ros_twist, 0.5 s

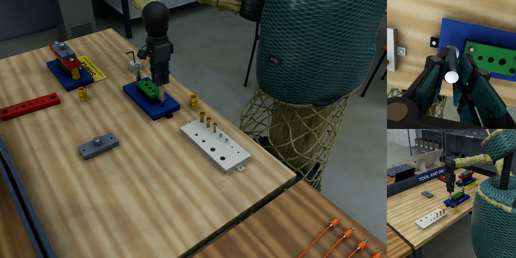R 582 -207 970, 0 0 -100, -17 -98 0, 16. Base. Camera 1162 623 1632, -50 -56 -67, -75 66 1

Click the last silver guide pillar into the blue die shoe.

twist: {linear: {x: -0.002, y: -0.003, z: -0.029}, angular: {x: 0.00, y: 0.00, z: 0.00}}
gripper: {position: 0.000}
cmd_vel: {linear: {x: 0.000, y: 0.000}, angular: {z: 0.000}}
